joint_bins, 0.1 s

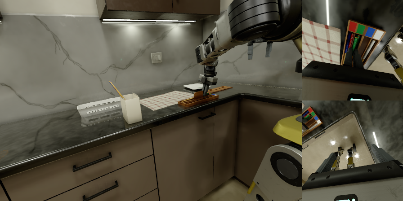R joints 101 54 -86 107 -80 100 -126, 420 -235 1097, 0 0 -100, 0 -100 0, 110. L joints 75 -9 -89 34 66 -83 -28, 574 15 885, 12 19 -97, -95 -27 -17, 6. Torso joints 461. Camera -257 542 1139, 95 -18 -27, -21 -97 -11

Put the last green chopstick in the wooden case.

128 128 128 128 128 128 128 255 128 128 128 127 128 128 128 49 128
